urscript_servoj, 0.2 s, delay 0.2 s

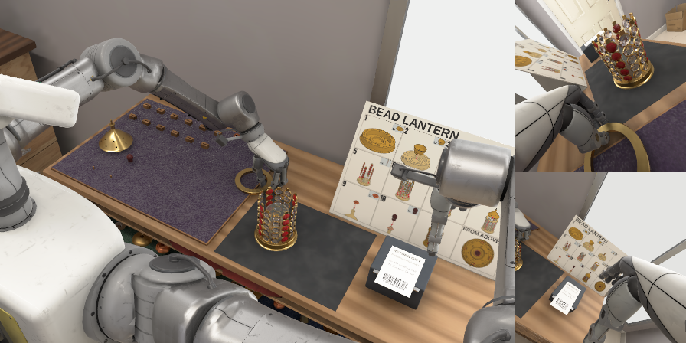R joints 62 121 -61 109 -71 51 -172, 474 -499 322, -1 0 -100, 100 0 -1, 104, tips 9 -10 133, 25 112 135, 6 113 135, -11 113 131. L joints 96 20 -135 61 15 36 79, 691 -61 17, 0 0 -100, 1 100 0, 7, tips 16 -34 134, 25 -58 136, 7 -58 135, -11 -44 69. Torso joints 679. Base. Camera -176 -509 939, 65 37 -67, 50 -86 2
servoj([1.0820, 2.1172, -1.0571, 1.8987, -1.2368, 0.8968, -3.0032]) # right
rq_move(0) # right
set_thumb([0.009, -0.010, 0.133]) # right
set_index([0.025, 0.112, 0.135]) # right
set_middle([0.006, 0.113, 0.135]) # right
set_ring([-0.011, 0.113, 0.131]) # right
servoj([1.6696, 0.3511, -2.3526, 1.0628, 0.2698, 0.6258, 1.3734]) # left
rq_move(237) # left
set_thumb([0.016, -0.034, 0.134]) # left
set_index([0.025, -0.058, 0.136]) # left
set_middle([0.007, -0.058, 0.135]) # left
set_ring([-0.011, -0.044, 0.069]) # left
set_torso([0.679])
set_base([0.000, 0.000, 0.0000])

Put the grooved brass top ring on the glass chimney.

set_middle([0.007, 0.113, 0.135]) # right
servoj([1.6760, 0.3536, -2.3523, 1.0680, 0.2690, 0.6262, 1.3767]) # left
rq_move(255) # left
set_thumb([0.019, -0.065, 0.121]) # left
set_index([0.022, -0.041, 0.128]) # left
set_middle([0.006, -0.044, 0.127]) # left
set_ring([-0.011, -0.044, 0.064]) # left
set_base([0.000, 0.000, -0.0005])
